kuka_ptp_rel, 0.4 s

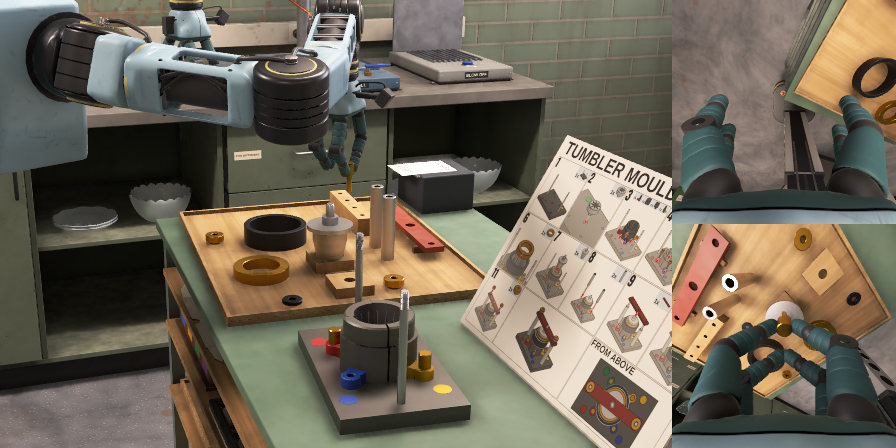R joints 74 68 -65 112 -92 101 23, 442 -305 181, 1 0 -100, -95 -32 -2, 10, tips 19 -12 130, 19 13 131, -19 5 128, -19 -5 128. L joints 101 37 -84 101 -79 100 -24, 453 114 247, 0 0 -100, 0 -100 0, 112, tips 19 66 131, 19 -66 131, -19 -66 131, -19 66 131. Torso joints 776. Base. Camera -543 -1362 576, 64 69 -32, 74 -68 1

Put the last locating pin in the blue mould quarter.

R: PTP_REL {A1 -0.46, A2 25.67, A3 2.35, A4 10.24, A5 8.81, A6 -3.52, A7 -35.16}
R: GRIP(0.0)
L: PTP_REL {A1 -0.03, A2 -0.04, A3 -0.02, A4 -0.16, A5 -0.02, A6 0.00, A7 -0.12}
